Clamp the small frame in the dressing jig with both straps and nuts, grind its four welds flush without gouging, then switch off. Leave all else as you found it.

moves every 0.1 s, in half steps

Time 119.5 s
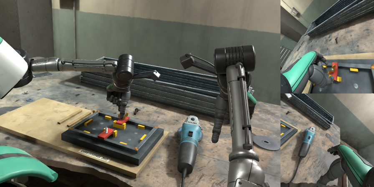C519 R556568394499600500557500582096t515488623i521606624m504606625r487607622l472604602e529566305 L487593470495600500518501402028t515483624i515424625m506456574r490460566l478461559e409550439

L492484499
L498480494500506500500
L502478490500512500500
L510484484500524497500
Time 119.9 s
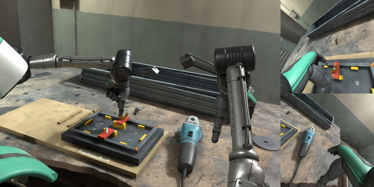C519 R556568394499600500557500582096t515488623i521606624m504606625r487607622l472604602e529566305 L487589469496600500512501401028t515483624i515424625m506456574r490460566l478461559e407549439

L515490477499536496500
L515496471499542496500
L515496471499540496500
L513498476499534496500
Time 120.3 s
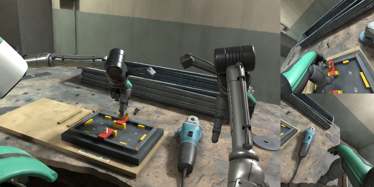C519 R556568394499600500557500582096t515488623i521606624m504606625r487607622l472604602e529566305 L490588463499600500484500401028t515483624i515424625m506456574r490460566l478461559e402548442

L511498482499526496500e484498509
L505498490500514497500e488496505
Le496496501
hold
hold
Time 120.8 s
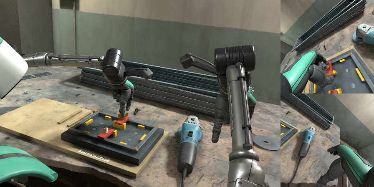C519 R556568394499600500557500582096t515488623i521606624m504606625r487607622l472604602e529566305 L491588462500600501475501403028t515483624i515424625m506456574r490460566l478461559e400548444

hold
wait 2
L499508493498502501500
L498516488
L497522490
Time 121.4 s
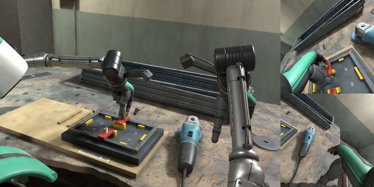C519 R556568394499600500557500582096t515488623i521606624m504606625r487607622l472604602e529566305 L491590461499600500474500403028t515483624i515424625m506456574r490460566l478461559e400549444

L497522497
L498518501
L497512500
L490506495
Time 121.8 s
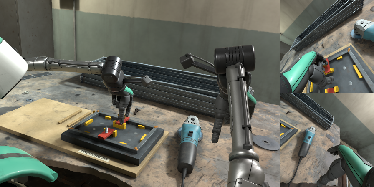C519 R556568394499600500557500582096t515488623i521606624m504606625r487607622l472604602e529566305 L491594460500600500474500403028t515483624i515424625m506456574r490460566l478461559e399550445

L482502489
L475498490
L474498494
L475500505
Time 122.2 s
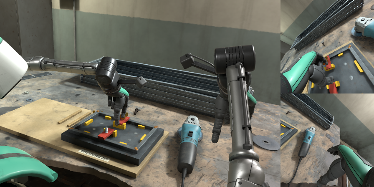C519 R556568394499600500557500582096t515488623i521606624m504606625r487607622l472604602e529566305 L487594459500600500474500403028t515483624i515424625m506456574r490460566l478461559e395550446

L479500515
L484500524e480498507
L488500529e485496505
L496500532
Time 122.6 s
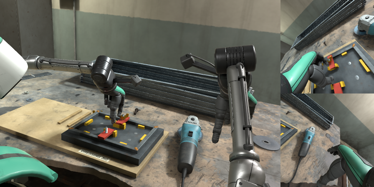C519 R556568394499600500557500582096t515488623i521606624m504606625r487607622l472604602e529566305 L484594462500600500474500403026t515483624i516428625m506456574r490460566l478461559e392550448

L503502531i499495501
L511502528i499493501
L518502521i499492501
L525500510i499493500
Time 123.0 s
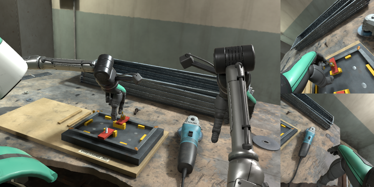C519 R556568394500600500557500583096t515488623i521606624m504606625r487607622l472604602e529566305 L485594467499600500475500403027t515483624i515425625m506456574r490460566l478461559e393551447

L528500502i499494500
L528500492i500496500
L524498485
L517498477i501501500
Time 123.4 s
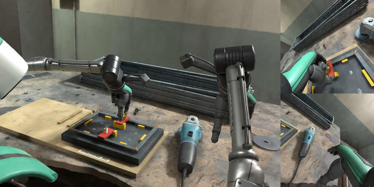C519 R556568394500600500557500582096t515488623i521606624m504606625r487607622l472604602e529566305 L490594467499600500475500403030t515483624i514419625m506456574r490460566l478461559e399551445

L514498473
L505500469i502504500
L498500470i502506500
L489500472i502507500e488490502
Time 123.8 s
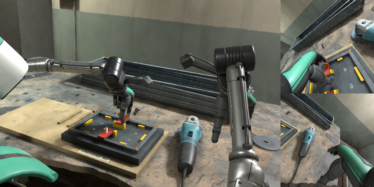C519 R556568394499600500557500582096t515488623i521606624m504606625r487607622l472604602e529566305 L492595461500600500475500403031t515483624i515417625m506456574r490460566l478461559e400551444

L483498477i501508500
L477498485i501509500
L474498494i500509499
L473498502i500508499
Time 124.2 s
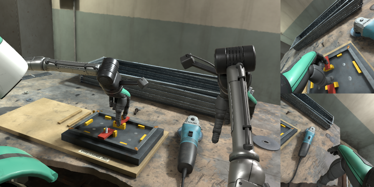C519 R556569394499600500557500582096t515488623i521606624m504606625r487607622l472604602e529566305 L488595458500600500474500403028t515483624i516424626m506456574r490460566l478461559e397550446

L474498512
L477500519
L482500526i499500500
L491500529i498497500
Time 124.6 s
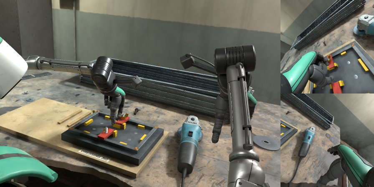C519 R556568394499600500557500582096t515488623i521606624m504606625r487607622l472604602e529566305 L484594461500600500474500403024t515483624i517431625m506456574r490460566l478461559e392550448

L498500531i498495501
L506502529i498493501
L511502525i498491501
L511502517i499490501
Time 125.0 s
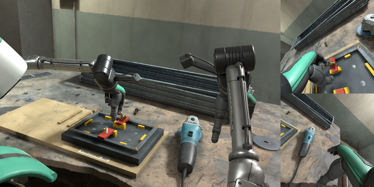C519 R556568394500600500557500582096t515488623i521606624m504606625r487607622l472604602e529566305 L484594466499600500474500403024t515482624i515430625m506456574r490460566l478461559e392551448

L506502508i499490501
Li500492500
hold
hold
